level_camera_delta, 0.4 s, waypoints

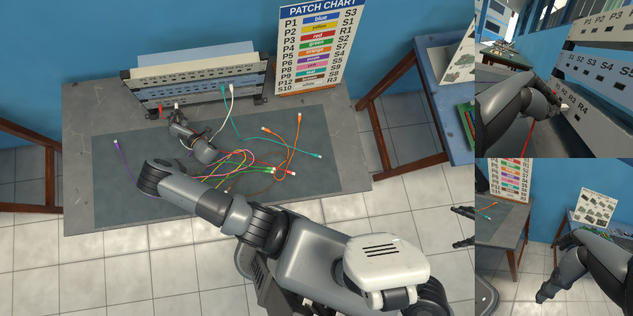R 727 971 -25, -30 95 5, 20 1 98, 96, tips 17 -13 122, 29 106 123, 6 107 125, -18 107 121. L -251 1092 429, -18 37 91, 96 28 7, 0, tips 15 -39 124, 24 -48 124, 6 -52 124, -13 -40 64. Base. Camera 1196, 0 98 21, 100 0 0

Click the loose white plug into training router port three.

R500500503500500500500t500500500i500500500m500500500r500500500 L500503507501501499500t503491498i500501500m500503499r500500501 B500500499
